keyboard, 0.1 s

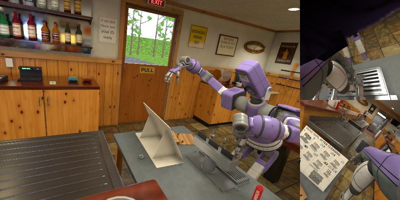R 212 246 1339, -7 99 -12, -82 -12 -56, 96, tips 15 -12 123, 21 106 124, 4 106 125, -13 107 122. L 552 485 799, -1 100 -1, -68 -1 -73, 23, tips 17 -24 124, 23 -62 125, 7 -63 125, -11 -43 56. Base. Camera 670, 4 30 95, 99 -12 0

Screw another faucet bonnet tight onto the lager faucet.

L> s1 e13 x15
